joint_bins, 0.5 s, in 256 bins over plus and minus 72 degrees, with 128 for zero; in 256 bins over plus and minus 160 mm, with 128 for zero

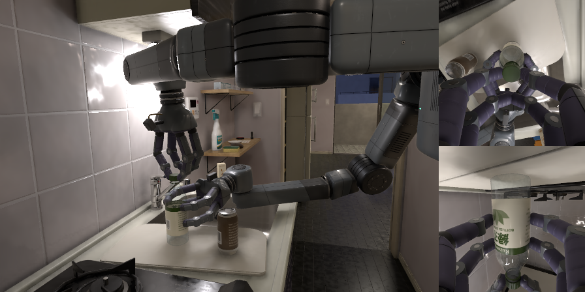R joints 15 15 -25 76 -76 46 0, 695 69 93, 40 91 -13, -92 40 0, 50, tips 22 -34 175, 22 35 175, -22 35 175, -22 -34 175. L joints 88 28 -86 68 -88 90 21, 691 53 195, -3 -8 -100, 95 -32 0, 21, tips 22 19 175, 22 -21 175, -22 -7 171, -22 6 171. Torso joints 588. Camera 352 718 376, 32 -93 -15, -95 -32 -3

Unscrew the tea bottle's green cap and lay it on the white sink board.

128 128 128 128 128 128 128 59 128 128 128 128 128 128 128 128 128 128 128 128 129 128 128 128 123 124 225 11 128 128 128 128 128 128 128 128 128 128 128 128 128
